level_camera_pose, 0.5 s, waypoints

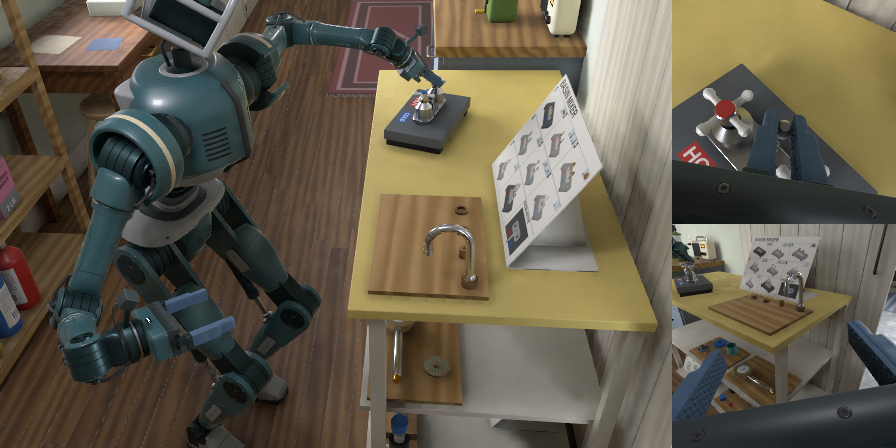R -242 769 797, 84 7 54, 54 -23 -81, 110. L 249 799 1714, 74 65 16, 18 4 -98, 12. Base. Camera 952, -3 60 80, 100 5 0
R439692449584507554554477419110 L562700679574565516518504402012 B500500500

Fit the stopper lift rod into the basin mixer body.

L562704679574565516518504402000
